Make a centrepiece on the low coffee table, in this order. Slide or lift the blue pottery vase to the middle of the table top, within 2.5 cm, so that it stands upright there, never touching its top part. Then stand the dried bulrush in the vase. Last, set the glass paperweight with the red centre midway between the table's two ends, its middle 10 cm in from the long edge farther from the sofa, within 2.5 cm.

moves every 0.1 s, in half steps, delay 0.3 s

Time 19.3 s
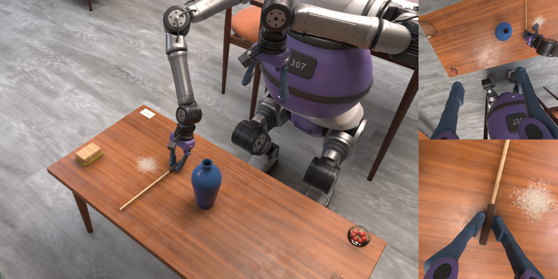C544 R475770495478594474425500566015e474661564 L539652455500600500421500561100e618608445

R500474500
R500456497493508496500
R500444497486516488500
R501438496483522486500
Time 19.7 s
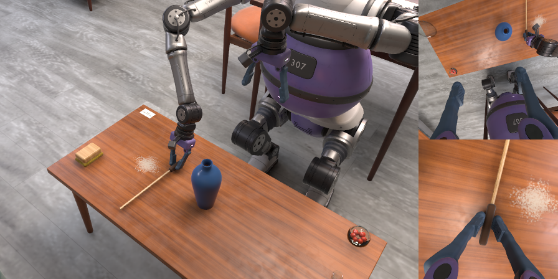C544 R475768495478594474425500566015e474660564 L539652455500600500421500561100e618608445

R504436496483524483500
R504436496482524481500
R503436494482524481500
R504436493483524480500
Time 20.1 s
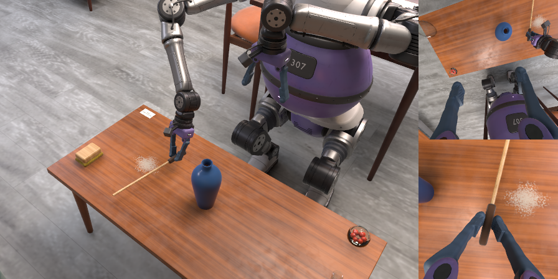C544 R476753494483593466437516576015e469653574 L539652455500600500421500561100e618608445

R506436492483524480500
R506436492483524477500
R506434492483524477500e492478532
R506436492486522477500
